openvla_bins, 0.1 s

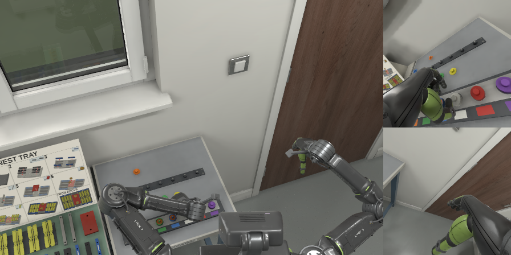R 412 121 1652, -1 62 78, -8 -78 62, 96, tips 15 -12 123, 21 106 124, 4 106 125, -13 107 122, -28 104 102. L -36 333 1737, -3 59 81, 55 69 -48, 14, tips 17 -27 107, 17 -67 108, 7 -44 70, -10 -41 61, -22 -40 55. Base. Camera 2406, 0 -62 -78

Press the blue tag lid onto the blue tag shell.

128 128 128 128 128 128 255 128 128 128 128 128 128 128 128 128 128 128 128 128 128 128 111 122 131 128 133 134 35 128 128 128 128 128 128 128 128 128 128 128 129 128 128 128 128 128 128
